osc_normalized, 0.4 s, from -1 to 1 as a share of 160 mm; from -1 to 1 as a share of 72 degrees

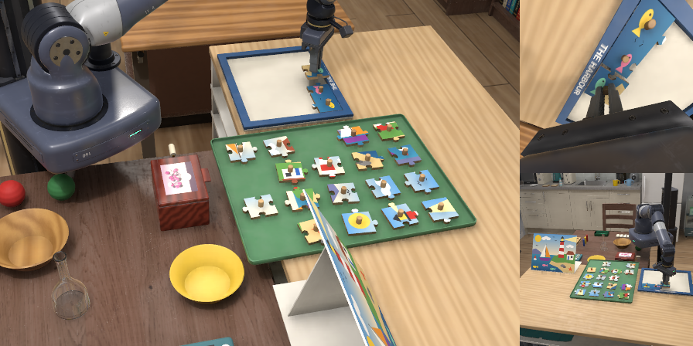R 175 649 57, 0 0 -100, 39 -92 0, 10. Base. Camera 1191 -486 1011, -55 51 -66, 66 75 3

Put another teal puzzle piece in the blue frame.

[-0.003, -0.001, -0.045, 0.000, 0.000, 0.000, 1.00, 0.000, 0.000, 0.000]
